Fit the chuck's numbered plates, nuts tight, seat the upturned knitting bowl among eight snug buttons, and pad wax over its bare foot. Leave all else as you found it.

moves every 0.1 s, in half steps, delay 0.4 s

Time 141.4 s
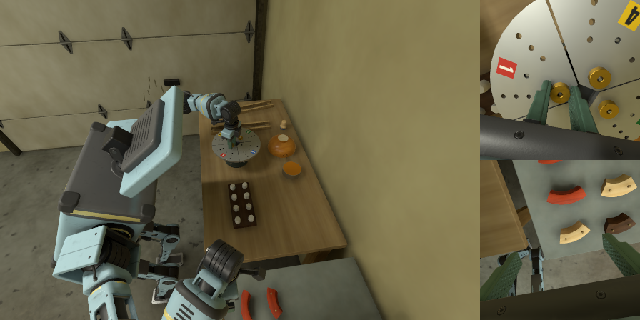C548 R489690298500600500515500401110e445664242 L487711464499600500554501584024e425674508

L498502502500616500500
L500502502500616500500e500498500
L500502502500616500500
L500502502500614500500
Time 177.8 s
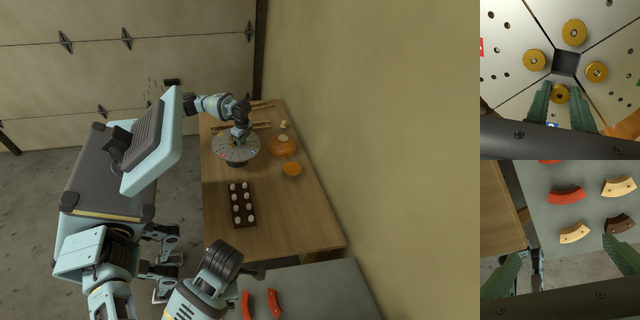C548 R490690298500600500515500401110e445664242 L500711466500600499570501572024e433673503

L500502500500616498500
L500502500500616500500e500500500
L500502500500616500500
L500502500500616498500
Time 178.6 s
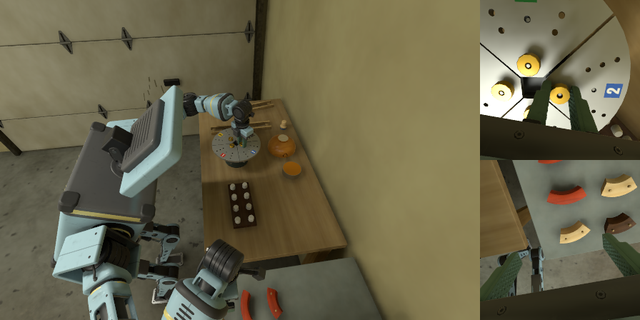C548 R489690298500600500515500401110e445664242 L500712466499600500558500419024e434673502

L500502500498524500500
hold
L500502500500500500500
L500502500500500500510
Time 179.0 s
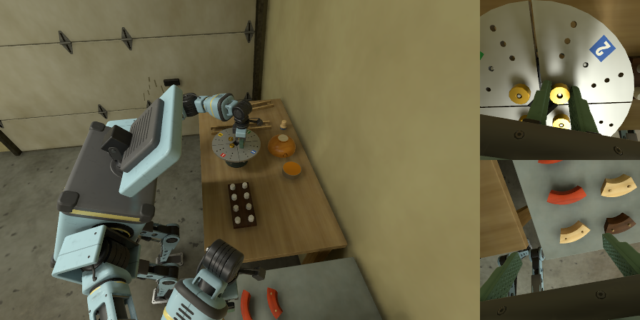C548 R489690298500600500515500401110e445664242 L500712466499600500479500402024e434674502

L500502500500502500508
L500502500500494500500
L498496500500452500500e498492502
L498492500500408500500
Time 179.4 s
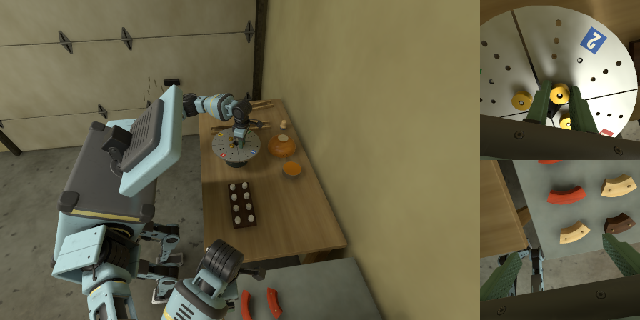C548 R489690298500600500515500401110e445664242 L500712466500600500468500405024e434674502

L498494502500388500500
L498500500500384500500e498498502
L500500500500382500500
L500498500500382500500
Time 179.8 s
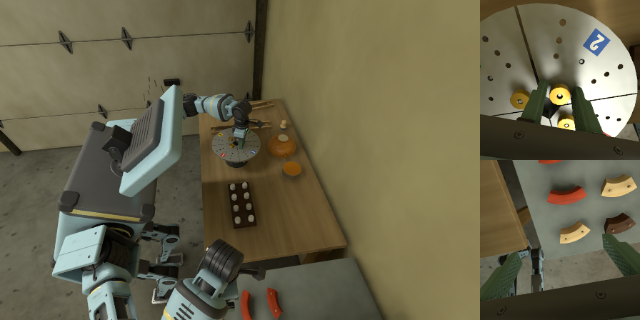C548 R490690298500600500515500401110e445664242 L500712466499600500481500402032e434673502

L500500500498382502500e500498500
L500502500498382502500
L500500500500382500500
L500500500502382500500e500498500
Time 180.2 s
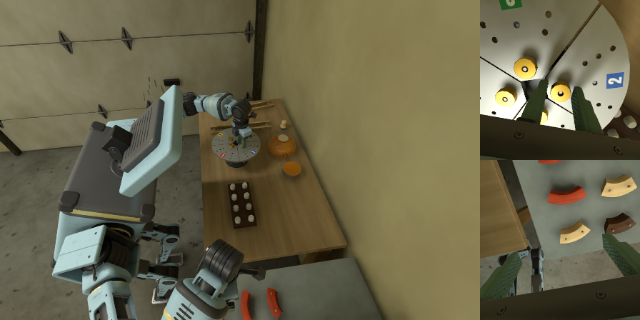C548 R489690298500600500515500401110e445664242 L500711466500600500562500422032e433673502

L500500500500382502500
L500500500500382502500
L500500500500382500500e500496500
L500500500500382500500
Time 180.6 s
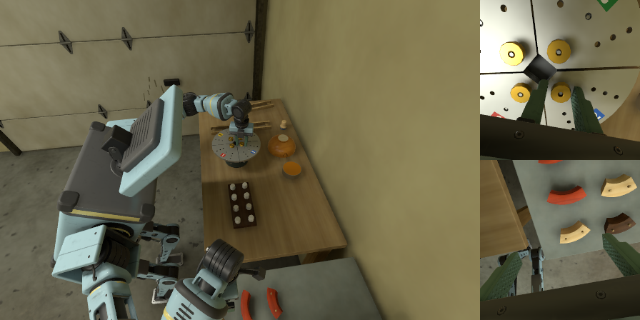C548 R490690298500600500515500401110e445664242 L500711466500600499600500499032e433673502

L500500500500382500500
L500502500500382502500e500498500
L500500500500382502500
L500498500500382500500
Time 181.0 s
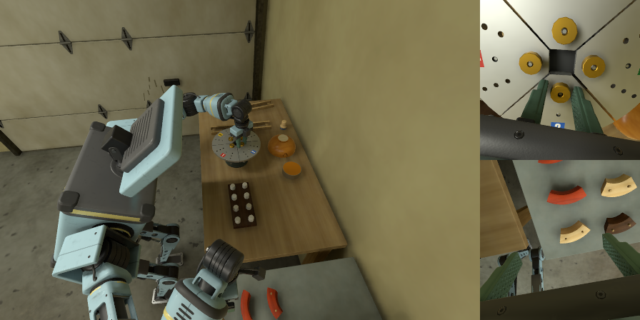C548 R490690298500600500515500401110e445664242 L500711466500600500565501576032e433673502

L500498500500382500500e500496500
L500500500500384500500
L500500500500382500500
L500502500500382500500e500498500
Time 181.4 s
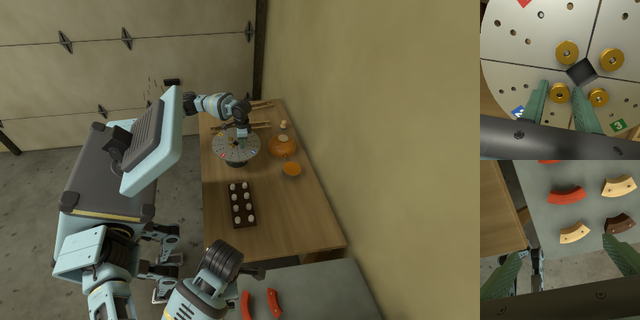C548 R489690298500600500515500401110e445664242 L500711466499600500482500598032e433672502

L500500500500382500500
L500498500500382500500
L500500500500384500500e500496500
L500500500498390500467
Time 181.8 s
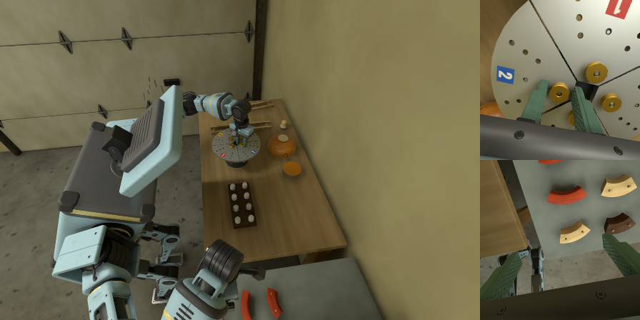C548 R489690298500600500515500401110e445664242 L500711466500600500412500548032e433672503

L500500500498428500500
L500500500500480502500
L500500500500542500500
L500502500500592500500e500498500
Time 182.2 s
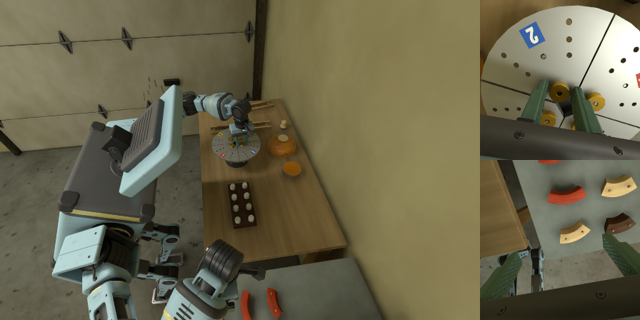C548 R489690298500600500515500401110e445664242 L500711466500600500407500463032e433672502

L498502500500614500500
L498502500500618500500
L498502500500618500500
L498502500500618500500e500498500
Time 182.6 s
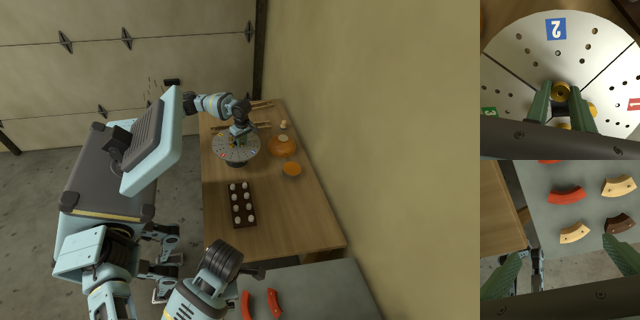C548 R489690298500600500515500401110e445664242 L500711466500600500415500447024e433672503

L498502500500618498500
L498502500500618498500
L498502500500618500500
L498502500500618500500e500498500
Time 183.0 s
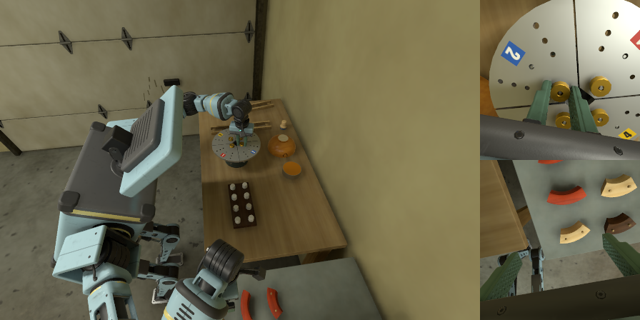C548 R490690298500600500515500401110e445664242 L500711466500600499405500531024e433672502

L498502500500618500500
L498502500500620500500
L498502500500618500500
L498502500500618500500e500498500
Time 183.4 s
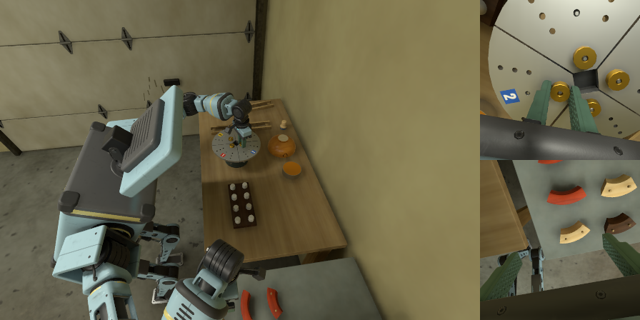C548 R490690298500600500515500401110e445664242 L500711466500600500463500593024e433673502

L498502500500618500500
L498502502500618500500
L498502502500616498500
L498502502498616498500e495498503
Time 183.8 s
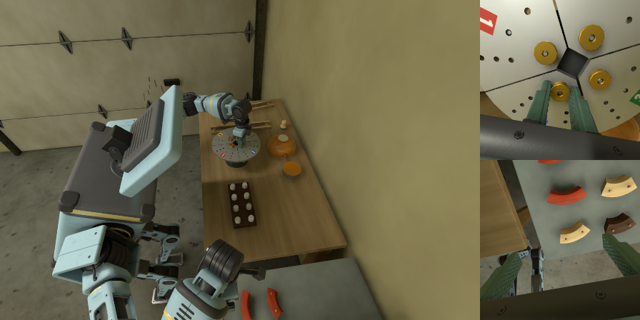C548 R490690298500600500515500401110e445664242 L500711466499600500549501587024e433673502

L498502500500618500500
L498502502500618500500
L498502502500620500500
L498502502500618498500e500498502
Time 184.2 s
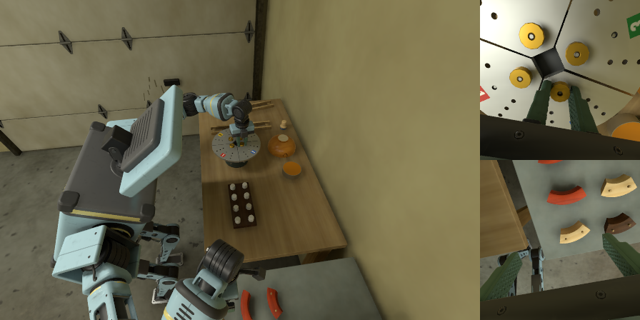C548 R490690298500600500515500401110e445664242 L500711466499600500598501518024e433673502

L500502500500616498500
L500502500500618500500
L500502500500618500500e500500500
L500502500500608498500
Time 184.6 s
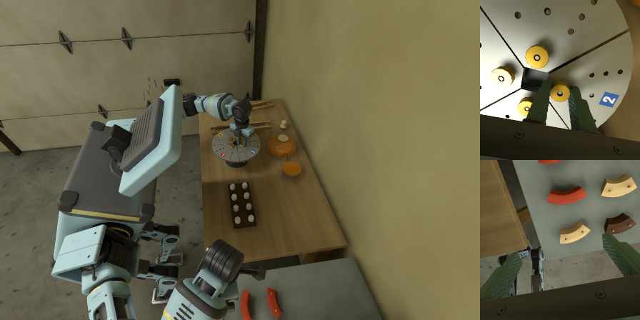C548 R490690298500600500515500401110e445663242 L500711466499600500576500435024e433673502

L500502500498568500500
L500500500500526500500
hold
hold
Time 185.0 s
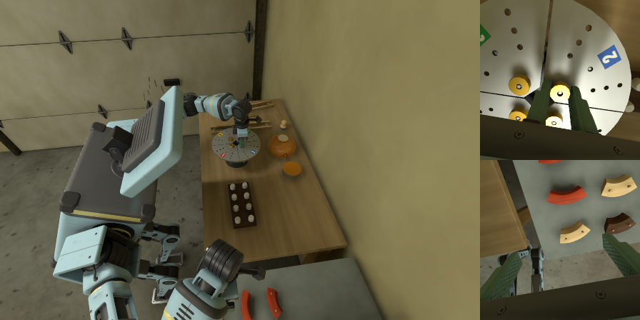C548 R489690299500600500515500401110e445664242 L500711466499600500498500400024e434673502

L500500500500502500510
L500500500500496500508
L500500500500454500500
L500500500500408500500e500496500
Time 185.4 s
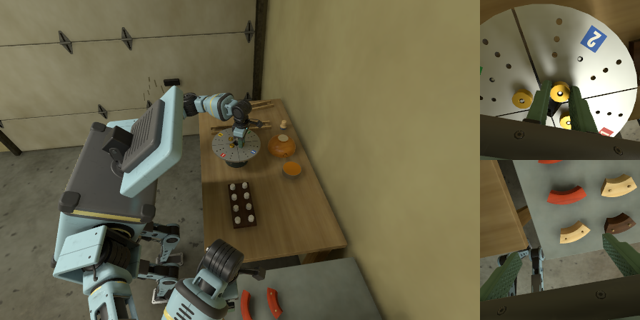C548 R489690298500600500515500401110e445664242 L500711466499600500468500405024e433673502

L500502500500388500500
L500500500500384500500
L500500500500382500500e500498500
L500500500500382502500
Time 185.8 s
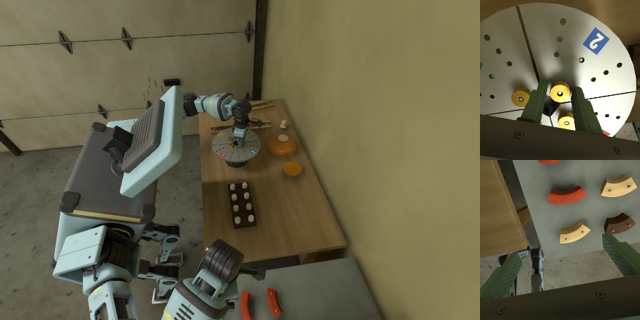C548 R489690298500600500515500401110e445664242 L500711466500600500482500402032e434674502

L500500500500382502500
L500500500500382500500e500496500
L500500500500382500500
L500500500500382500500
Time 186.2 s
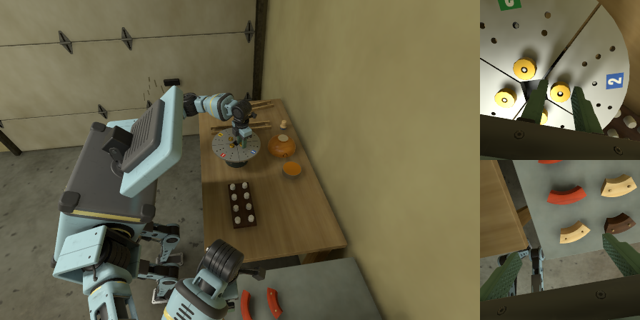C548 R490690298500600500515500401110e445664242 L500711466500600500562500422032e433673502

L500500500500382500500e500498500
L500500500500382500500
L500500500500382502500
L498502500500384502500e500496500
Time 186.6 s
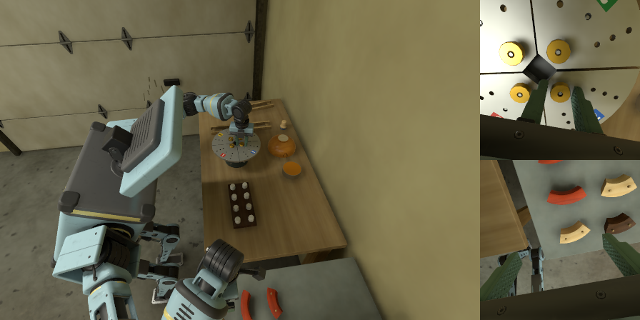C548 R490690298500600500515500401110e445664242 L500711466500600500600500499032e433673502

L500500500500382500500
L500498500500382500500
L500500500500382500500
L500500500500382500500e500496500
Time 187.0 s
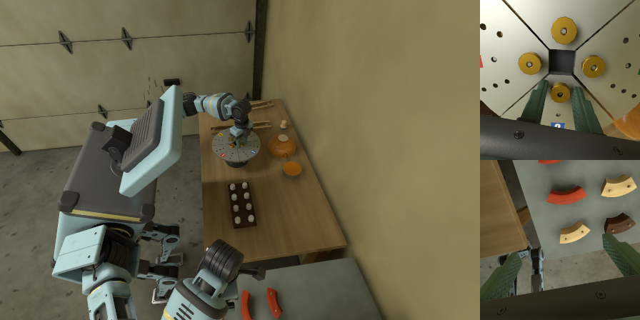C548 R489690298500600500515500401110e445664242 L500711466499600500565501576032e433673502

L500500500498382500500
L500500500498382500500
L500500500500382502500e502496498
L500500500500382502500
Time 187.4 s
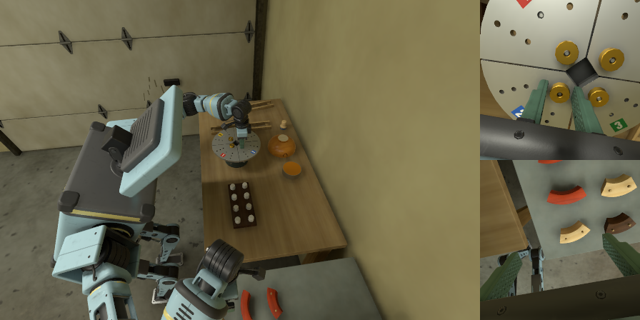C548 R489690298500600500515500401110e445664242 L500711466500600500482500598032e433673502

L500500500500382500500
L500500500500384500500e500496500
L500500500500382500500
L500500500500390502467
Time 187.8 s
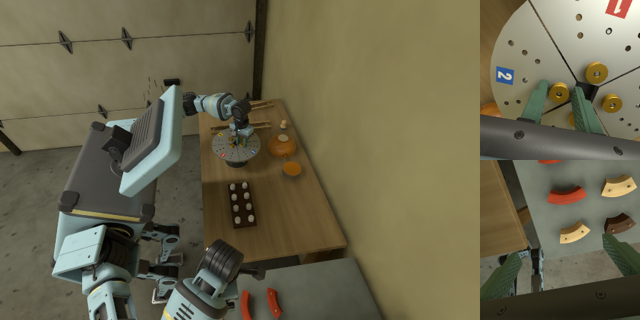C548 R489690299500600500515500401110e445664242 L500711466500600500413500549032e433672503

L500500500500430502500
L500500500500480500500
L498500500500542498500e495494503
L498500500500592500500
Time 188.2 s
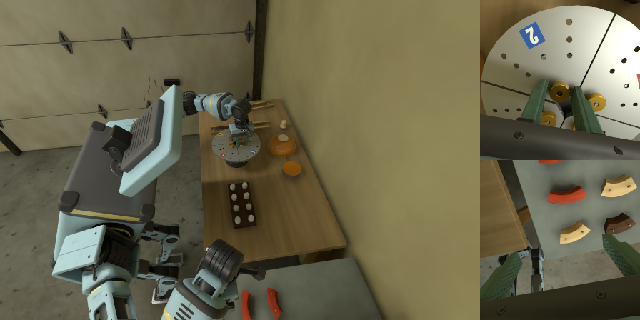C548 R489690298500600500515500401110e445664242 L500711466500600500407500463032e433672503

L498500500500614500500
L498500500500620498500
L498500500500620500500e500498500
L498500500500618500500
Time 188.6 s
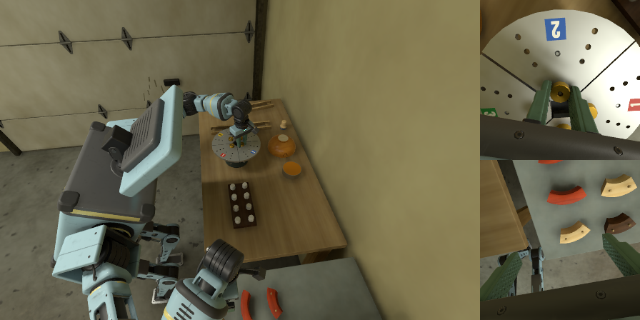C548 R490690298500600500515500401110e445664242 L500711466500600500415500448024e433672503

L498500500500618498500
L498500500500620498500
L498500500500620500500e500498500
L498500500500620500500
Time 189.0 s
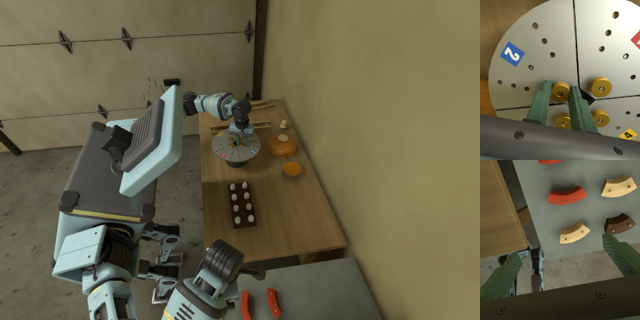C548 R490690298500600500515500401110e445664242 L500711466500600500405500531024e433672502

L498500500500620500500
L498500500500620500500e498500502
L498500500500618500500
L498500500500620500500
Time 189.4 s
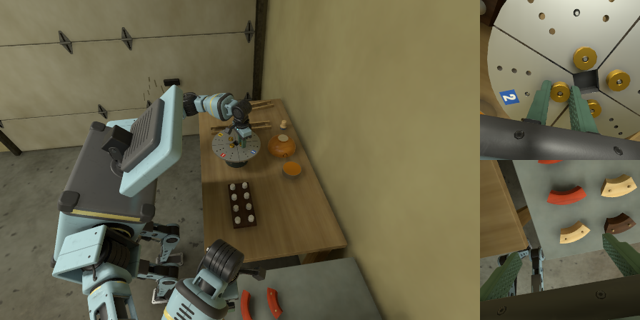C548 R490690298500600500515500401110e445664242 L500711466500600500463500593024e433672502

L498500500500620500500e500500500
L498500500500620500500
L498500500500618500500
L498500500498620500500e498498502
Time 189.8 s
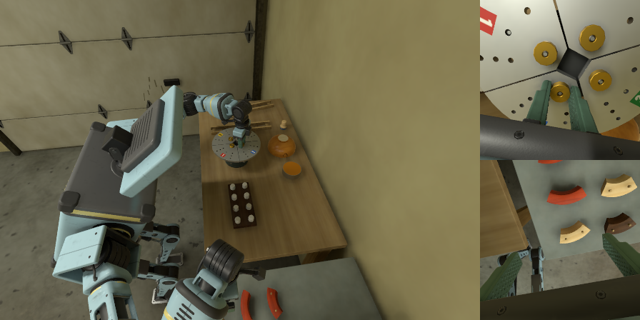C548 R490690298500600500515500401110e445664242 L500711466500600500548501588024e433673502

L498500500498620498500
L498500500500618498500
L498500500500620498500
L498500500500618500500e500498500
